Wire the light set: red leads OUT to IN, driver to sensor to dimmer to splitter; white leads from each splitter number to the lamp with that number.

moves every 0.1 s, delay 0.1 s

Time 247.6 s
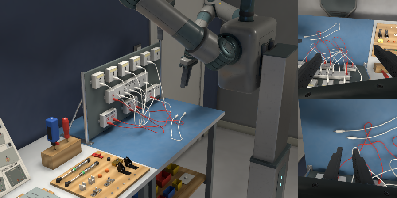C522 R548703788485598509445500416025e596605850 L519612709500600500464500407128e487551630

hold
R501499499
hold
hold
R499504500501509501500
R496509500502519502500
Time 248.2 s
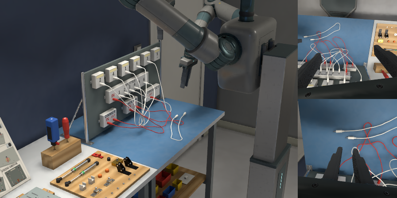C522 R548704787485598509445500416025e595605850 L518612709500600500464500407128e487551630

R494514499502529502500
R493516499503533503500
R492517499503536503500e473524488
R492519499504537503500e471523487
R492520500504538503500
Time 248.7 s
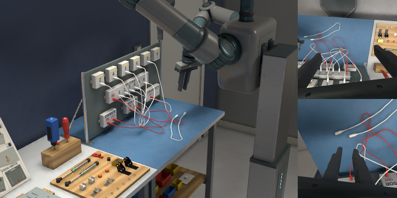C522 R545709788488598518418500443025e588612847 L518612709500600500464500407128e487552630

R493521500505538502500
R493522499505538502500
R492523499505538501500
R492526499505538501500
R493528499504538500500e479528483
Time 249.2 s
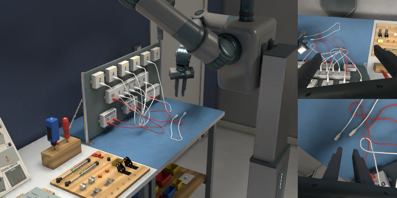C522 R542718788498596528400500491025e577622841 L518612709500600500464500407128e487551630

R493532499504538500500
R493536500504536500500
R494539500504530500500
R496539500503523500500
R498529500502514500500
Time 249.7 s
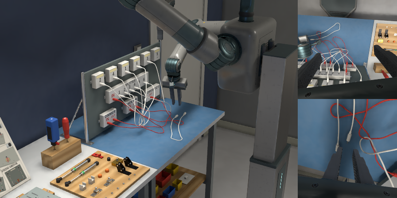C522 R538731787513594531407500537025e570634835 L518612709500600500464500407128e487552630

R500517500
hold
hold
hold
hold
R502509499500499500497
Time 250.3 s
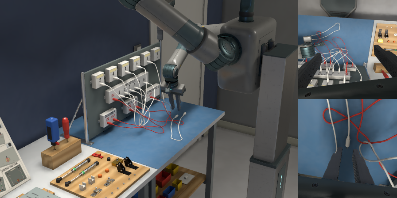C522 R538737788516594531411500545025e569640832 L518612709500600500464500407128e487552630

R502519499500498500500
R503527499500497500500
R503529500
R503526500
R502521500
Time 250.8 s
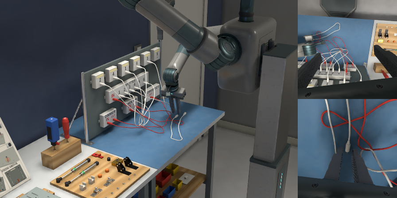C522 R538744787515594531410500543022e569644831 L518612709500600500464500407128e487552630

R501513500
hold
hold
hold
hold
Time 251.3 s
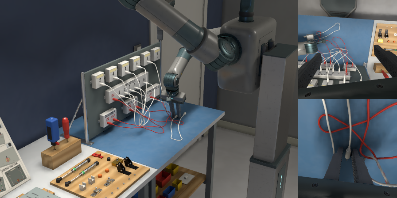C522 R539750787515594531410500543022e570648830 L518612709500600500464500407128e487552630

R501499500500499500477
hold
hold
hold
R501496499
R500481499500497500500
